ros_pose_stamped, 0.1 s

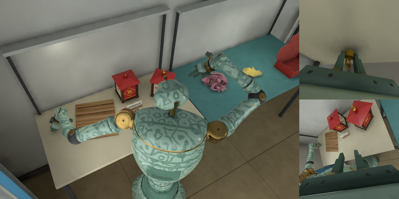R 400 -98 471, 17 58 -80, 48 -76 -45, 30. L 145 812 23, -8 49 -87, -99 -13 1, 25. Base. Camera -649 29 1445, 64 8 -77, 16 -99 3
right_pose: {position: {x: 0.4003, y: -0.0978, z: 0.4707}, orientation: {x: -0.924, y: -0.214, z: -0.154, w: 0.276}}
right_gripper: {position: 0.0298}
left_pose: {position: {x: 0.1453, y: 0.8120, z: 0.0225}, orientation: {x: -0.726, y: 0.637, z: 0.198, w: 0.165}}
left_gripper: {position: 0.0246}
base: {forward: 0.0000, left: 0.0000, turn_left: 0.000}

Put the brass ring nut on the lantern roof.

right_pose: {position: {x: 0.4001, y: -0.0983, z: 0.4708}, orientation: {x: -0.924, y: -0.214, z: -0.154, w: 0.276}}
left_pose: {position: {x: 0.1456, y: 0.8122, z: 0.0501}, orientation: {x: -0.726, y: 0.637, z: 0.198, w: 0.165}}
left_gripper: {position: 0.0000}
base: {forward: 0.0000, left: -0.0001, turn_left: 0.000}
